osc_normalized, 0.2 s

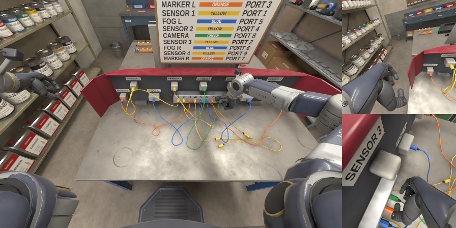R 628 -301 885, 37 53 -76, -1 -82 -57, 16, tips 17 25 106, 17 68 108, 6 43 74, -10 41 64, -21 39 58. L 473 446 1104, 19 -33 -93, -87 -50 0, 15, tips 18 -26 106, 17 -69 107, 6 -44 74, -10 -41 66, -22 -40 59. Base. Head 0 52. Camera 109 1 1436, 61 0 -79, 0 -100 0

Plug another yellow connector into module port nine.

[-0.147, -0.034, 0.103, -0.015, -0.007, 0.044, 0.67, 0.000, 0.000, 0.000, 0.000, 0.000, 0.000, 0.000, 0.000, 0.000, 0.000, 0.000, 0.007, -0.003, 0.001, 0.007, 0.000, 0.000, 0.000, 0.000, 0.000, 0.000, 0.68, 0.000, 0.000, 0.000, 0.000, 0.000, 0.000, 0.000, 0.000, 0.000, 0.000, 0.000, 0.000, 0.000, 0.000, 0.000, 0.000, 0.000, 0.000, 0.000, 0.000]
